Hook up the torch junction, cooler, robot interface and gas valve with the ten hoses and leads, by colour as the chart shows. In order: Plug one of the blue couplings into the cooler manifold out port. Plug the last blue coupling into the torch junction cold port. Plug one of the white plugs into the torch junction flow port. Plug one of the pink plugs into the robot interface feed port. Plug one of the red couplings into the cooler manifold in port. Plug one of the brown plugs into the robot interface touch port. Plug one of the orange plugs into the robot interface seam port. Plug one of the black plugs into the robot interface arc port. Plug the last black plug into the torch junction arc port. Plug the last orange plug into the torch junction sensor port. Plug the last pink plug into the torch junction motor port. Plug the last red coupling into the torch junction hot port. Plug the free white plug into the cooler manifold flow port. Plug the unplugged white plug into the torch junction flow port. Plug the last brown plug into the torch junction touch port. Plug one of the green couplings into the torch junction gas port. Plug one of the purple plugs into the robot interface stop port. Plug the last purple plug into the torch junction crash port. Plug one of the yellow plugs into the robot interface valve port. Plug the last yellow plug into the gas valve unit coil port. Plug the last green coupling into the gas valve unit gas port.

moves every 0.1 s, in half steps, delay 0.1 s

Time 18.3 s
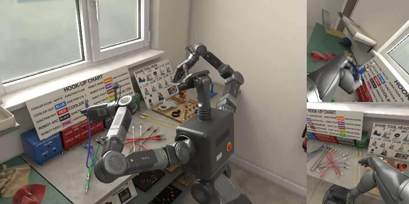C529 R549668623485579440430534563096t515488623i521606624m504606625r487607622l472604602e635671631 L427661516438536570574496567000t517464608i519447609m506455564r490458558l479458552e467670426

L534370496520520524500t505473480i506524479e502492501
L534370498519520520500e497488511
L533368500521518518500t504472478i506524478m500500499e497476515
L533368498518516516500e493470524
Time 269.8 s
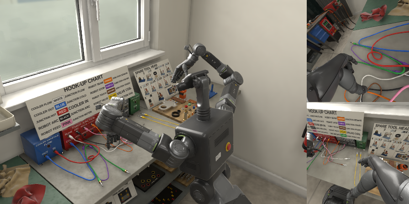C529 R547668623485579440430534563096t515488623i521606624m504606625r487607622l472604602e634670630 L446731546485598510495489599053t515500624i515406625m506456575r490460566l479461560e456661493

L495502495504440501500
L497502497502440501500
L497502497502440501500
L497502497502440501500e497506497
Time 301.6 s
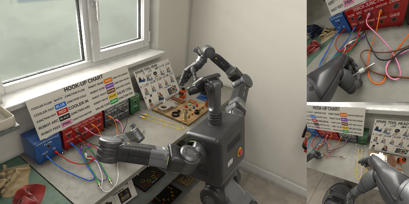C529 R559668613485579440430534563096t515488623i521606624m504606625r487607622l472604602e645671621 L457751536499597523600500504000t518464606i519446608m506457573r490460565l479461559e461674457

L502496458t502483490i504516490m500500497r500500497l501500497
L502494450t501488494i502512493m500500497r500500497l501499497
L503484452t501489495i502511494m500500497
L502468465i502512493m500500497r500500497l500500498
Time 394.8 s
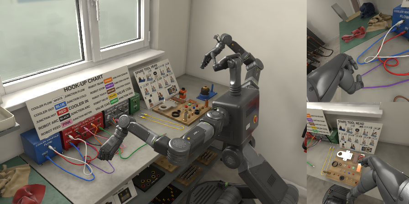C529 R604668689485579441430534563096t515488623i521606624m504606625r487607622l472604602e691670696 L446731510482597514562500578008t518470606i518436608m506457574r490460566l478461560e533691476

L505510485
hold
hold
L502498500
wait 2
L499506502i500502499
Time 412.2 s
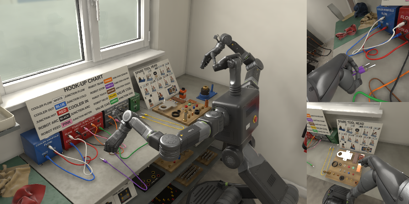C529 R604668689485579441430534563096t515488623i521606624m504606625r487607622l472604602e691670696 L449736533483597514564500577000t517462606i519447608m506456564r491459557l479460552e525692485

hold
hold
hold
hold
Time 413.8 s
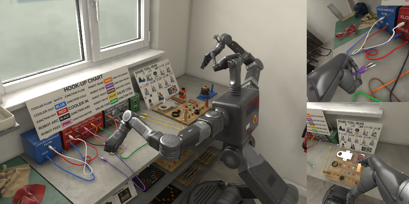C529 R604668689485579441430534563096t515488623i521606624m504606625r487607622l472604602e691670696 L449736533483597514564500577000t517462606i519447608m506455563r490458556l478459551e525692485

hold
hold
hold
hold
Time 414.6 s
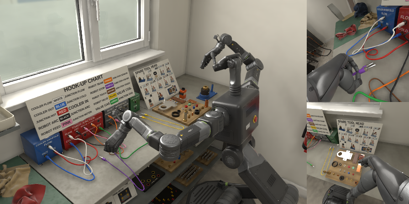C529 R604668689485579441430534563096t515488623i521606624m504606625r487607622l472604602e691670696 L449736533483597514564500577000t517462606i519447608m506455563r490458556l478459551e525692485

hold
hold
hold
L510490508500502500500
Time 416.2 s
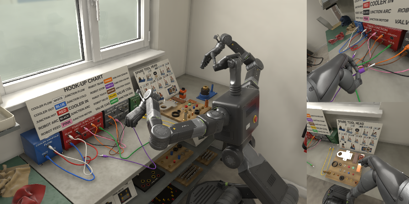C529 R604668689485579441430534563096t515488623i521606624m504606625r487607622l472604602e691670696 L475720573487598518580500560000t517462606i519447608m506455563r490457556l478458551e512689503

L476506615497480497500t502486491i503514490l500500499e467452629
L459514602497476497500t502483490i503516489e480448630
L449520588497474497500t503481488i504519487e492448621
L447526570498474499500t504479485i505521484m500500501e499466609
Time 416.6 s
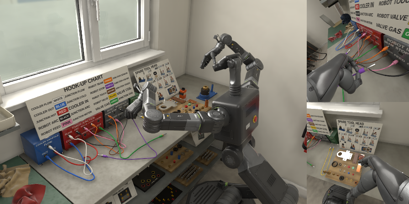C529 R604668689485579441430534563096t515488623i521606624m504606625r487607622l472604602e691670696 L471722596487598514572499569000t517462606i519447608m506454562r490457555l478458550e505681529

L451530555500478500500t504476483i505523482r500500501l501500501
L462534538500484500500t505474480i506524478
L471532523500490500500i506524479
L480522511500494500500
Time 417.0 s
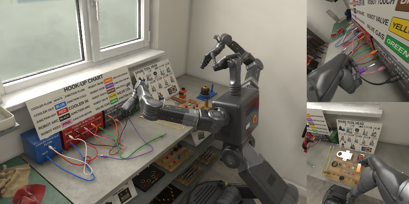C529 R604668689485579441430534563096t515488623i521606624m504606625r487607622l472604602e691670696 L462728608487599511561500579000t517462606i519447609m506454563r490457556l478458551e505678547

L487514505502496501500t504477484i505522482m500500499r499499499
L495506503t503481488i504519486m500500498r499499498l500499499
L498502500t502485491i503515490
L500500498500500500500t502487492i503514491r500500499l500500499
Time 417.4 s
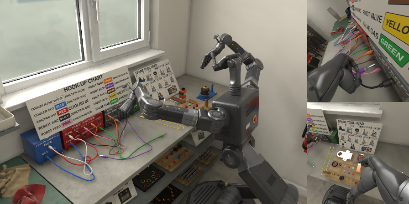C529 R604668689485579441430534563096t515488623i521606624m504606625r487607622l472604602e691670696 L458731610486598511559500581000t517462606i519447609m506454562r490456555l478458551e505680551

Lm500500501l500501500
hold
L501498498
hold
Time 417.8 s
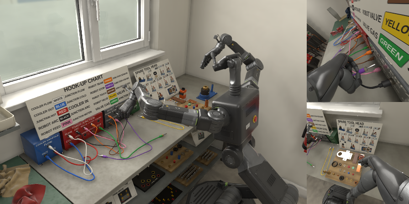C529 R604668689485579441430534563096t515488623i521606624m504606625r487607622l472604602e691670696 L458732610486598511559500581000t517462607i519447609m506455562r490457555l477458550e505680551

hold
hold
L501498496
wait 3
L496498501
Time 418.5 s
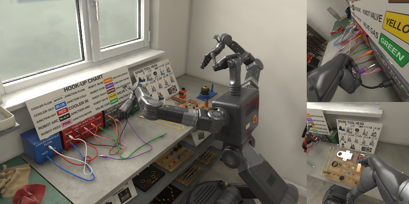C529 R604668689485579441430534563096t515488623i521606624m504606625r487607622l472604602e691670696 L458732610486598511559500581000t517462607i519447609m506454562r490457555l477458550e505680551

L491498504500500498500
L486498510498502499500
L484498512498502499500
L486498512
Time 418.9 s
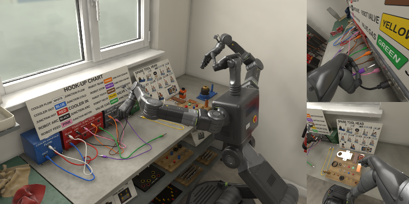C529 R604668689485579441430534563096t515488623i521606624m504606625r487607622l472604602e691670696 L457732611487599510559500581000t517462607i519447609m506454562r490457555l477458550e506680553

L488498509
L488498509
L489498507
L491498506
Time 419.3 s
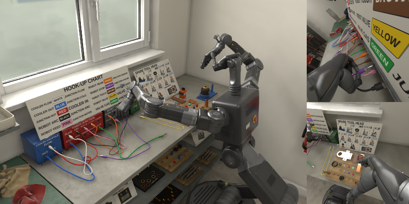C529 R604668689485579441430534563096t515488623i521606624m504606625r487607622l472604602e691670696 L454732613487599509559500581000t517462607i519447609m506454562r490457555l477458550e506681556

L493498504
hold
Lt502485491i503515490r500500501l501500501
L500498500t503482489i504517488
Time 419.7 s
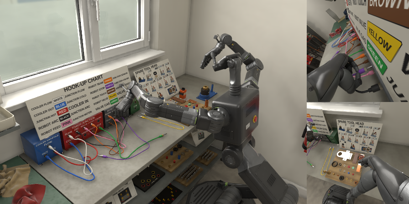C529 R605668689485579441430534563096t515488623i521606624m504606625r487607622l472604602e691670696 L453732614487599509559500581000t517462607i519447609m506454562r490457555l477458550e507681558

Lt504480487i505519485
Lt504478485i505521483
Lt505475481i506524479
L496496501502500501500t505474480i506525478
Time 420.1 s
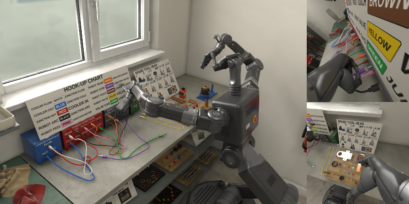C529 R604668689485579441430534563096t515488623i521606624m504606625r487607622l472604602e691670696 L453732614487599509559500581000t517462606i519447609m506454562r490457556l478458551e507681558

L495496503505500503500
L491494506505500505500
L488494509503500505500
L486494510503500505500
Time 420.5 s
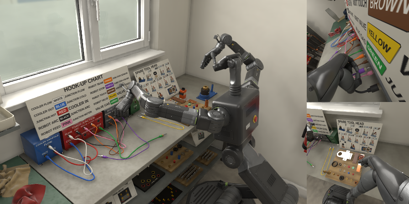C529 R605668689485579441430534563096t515488623i521606624m504606625r487607622l472604602e691670696 L452731615486598511559499581000t517462607i519447609m506454562r490457556l478458551e507681558

L488496509
L486494512
L485496514503502503500
L486496512
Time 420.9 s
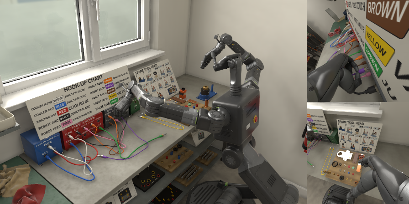C529 R605668689485579441430534563096t515488623i521606624m504606625r487607622l472604602e691670696 L450731616484598512559500581000t516461607i519447609m506454562r490457556l478458551e507681560

hold
hold
hold
L493496506
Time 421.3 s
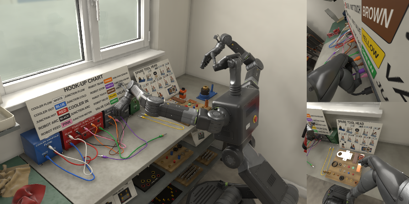C529 R604668689485579441430534563096t515488623i521606624m504606625r487607622l472604602e691670696 L449731618483598513560500580000t516461607i519447609m506454562r490457556l478458551e507682561

L488496509
L488498509
hold
L489498507
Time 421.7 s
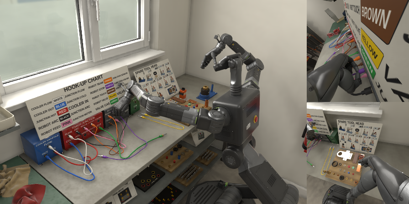C529 R605668689485579441430534563096t515488623i521606624m504606625r487607622l472604602e691670696 L449731618483598512559500580000t516461607i519447609m506454562r490457556l478458551e508682562

L493498504502500501500
L498498499
L501498496
hold
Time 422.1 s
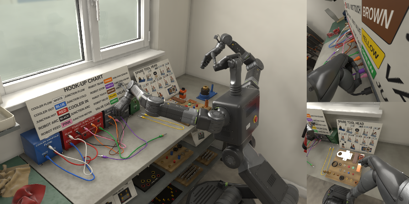C529 R605668689485579441430534563096t515488623i521606624m504606625r487607622l472604602e691670696 L449731618483598513559500580000t516461607i519447609m506454562r490457556l478458551e507682561

L501498498
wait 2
L500498500t505476482i506523481m500501502r500501501
L498498500t503487491i503511490m500501505r500502503l501502502
Lt502502498i500496497m500503508r500501505l501501505
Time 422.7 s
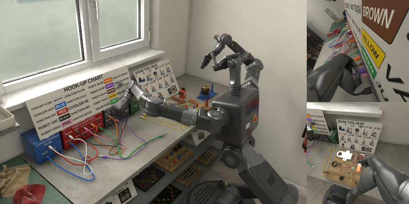C529 R604668689485579441430534563096t515488623i521606624m504606625r487607622l472604602e691670696 L449731618483598513559500580000t516462607i519447609m506455563r490457556l478458551e507681561

Lt501508501i499490499m500501506r500502506l501502505
Lt501510502i499489500r500501504
L500496498t502510503m500500502r500500502l500500502
L501488498t501504500i500498500m500500505r500500502l500500502
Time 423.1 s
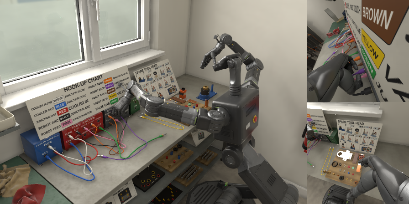C529 R604668689485579441430534563096t515488623i521606624m504606625r487607622l472604602e691670696 L448731618483598513560500580007t517469607i518437608m507457570r490459562l479460556e507682561

L505476495t500500499i500501500r500500502
L515462484500498500500r500500502l500500502
L526452471500494500500t500498499r500500502
L533452447500490500500t500499500l500500501
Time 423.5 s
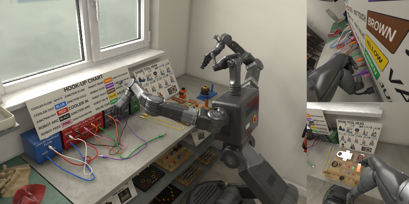C529 R604668689485579440430534563096t515488623i521606624m504606625r487607622l472604602e691670696 L450726616482598513559500581009t518471607i518436608m507457574r490459564l478460558e507680560

L531458423500488500500r500501501
L520474396500486500500l501501501e493472411
L508488379500484500500e498478398
L494500364500484498500e501492393
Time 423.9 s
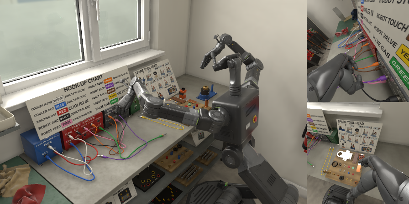C529 R605668689485579440430534563096t515488623i521606624m504606625r487607622l472604602e691670696 L455720601481597512552500585008t518470607i518436608m507457575r490460566l479461560e506675546

L485504360500484498500
L480506359500484498500
L481508363500482500500
L483510362500482500500
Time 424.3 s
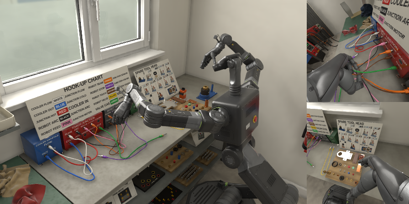C529 R604668689485579440430534563096t515488623i521606624m504606625r487607622l472604602e691670696 L452721574480598510542499591008t518470607i518436608m507457575r490460566l479461560e507675524

L484512366500484500500
L488522371498484500500
L492532381498484500500
L497540400498486500500
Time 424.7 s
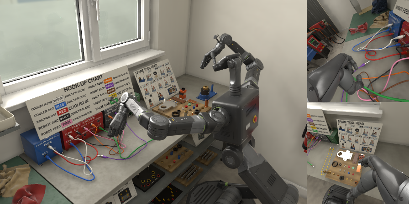C529 R604668689485579441430534563096t515488623i521606624m504606625r487607622l472604602e691670696 L449724548479597508532500595008t518470607i518436608m507457575r490460566l479461560e512679506

L499542420500490500500
L501534444500492500500
L502522465
L502510481
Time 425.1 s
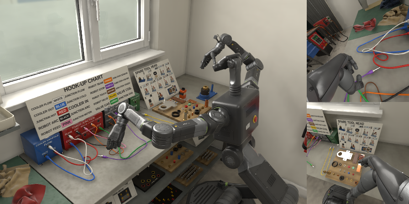C529 R604668689485579441430534563096t515488623i521606624m504606625r487607622l472604602e691670696 L449732534479597506526499597008t518470607i518436608m507457575r490460566l479461560e516684496

hold
L501498498
hold
L502498500500498500500
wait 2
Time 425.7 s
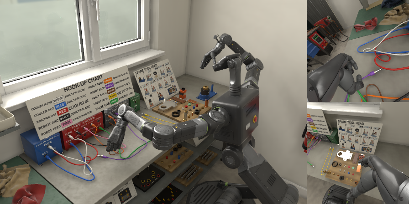C529 R604668689485579441430534563096t515488623i521606624m504606625r487607622l472604602e691670696 L449733532479597506525500597008t518470607i518436608m507457575r490460566l479461560e517685495

L496508501
L490520502
L480540503
L474554504
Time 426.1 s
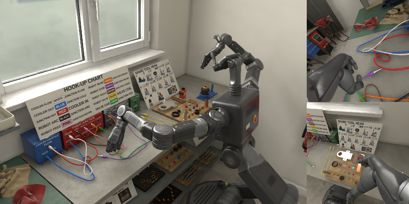C529 R604668689485579441430534563096t515488623i521606624m504606625r487607622l472604602e691670696 L448734532479598506524500597008t518470607i518436608m507457575r490460566l479461560e517685496

L476558504500502502500e488504519
L482554504
L490542502
L498534500500500500500
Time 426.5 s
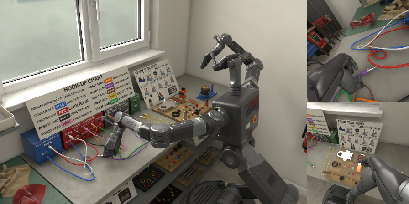C529 R604668689485579441430534563096t515488623i521606624m504606625r487607622l472604602e691670696 L443746533478597506525500597008t518470607i518436608m507457575r490460566l479461560e514686500

L502522500
L502514500
hold
L501500498
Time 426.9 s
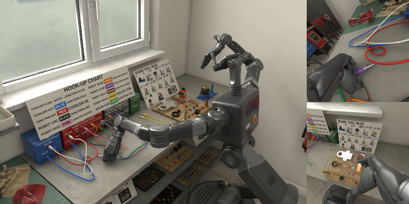C529 R604668689485579441430534563096t515488623i521606624m504606625r487607622l472604602e691670696 L442752534478597506525500597008t518470606i518436608m507457575r490460566l479461560e513688501

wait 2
L502496500t500495500i501505500
L502492500
Li500505500
L501492498i500505500
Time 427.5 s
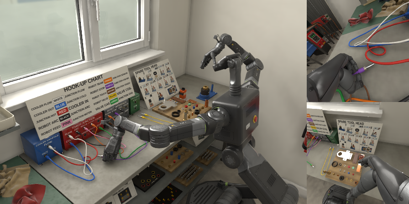C529 R604668689485579441430534563096t515488623i521606624m504606625r487607622l472604602e691670696 L442752534478597506525500597003t518467607i519440608m507457575r490460566l479461560e513688501

Li500505500
L502496500t500499500i501505500
Lt500498498i501504498m500500499
L502496500t501491494i502509493m500500497r500500497l500500498
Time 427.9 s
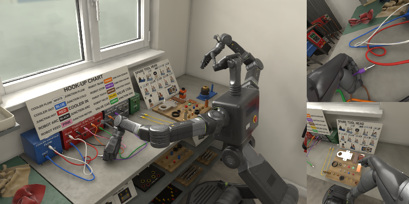C529 R604668689485579441430534563096t515488623i521606624m504606625r487607622l472604602e691670696 L442751533478597506525500597000t518466607i519444609m507457575r490460566l479461560e514687501

L502488500t502485491i503513490
L502474500t501491495i502509494m500500497r500500497l501500497
L506452499t501489495i502511494m500500497r500500497l501499497
L512434497m500500497r500500497
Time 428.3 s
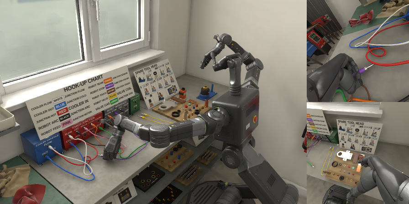C529 R604668689485579441430534563096t515488623i521606624m504606625r487607622l472604602e691670696 L442749534478597506525500597000t518464605i519446607m507457572r490460563l479461558e514687500

L513432495m500500497r500500497l500500498
L513444495t501489494m500500497r500500497l500500498
L508466498m500500497l500500498
Lm500500497r500499497l500499498
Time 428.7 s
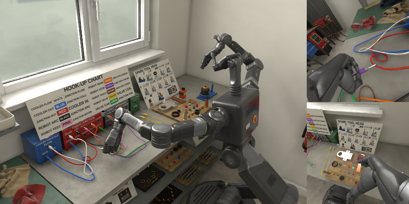C529 R604668689485579441430534563096t515488623i521606624m504606625r487607622l472604602e691670696 L444738533478597506525500597000t518464606i520446608m507457568r490460560l479461555e515685498

L502496500m500500497l500499498
hold
hold
L504488509500504500500m500499499r500499499l500499499
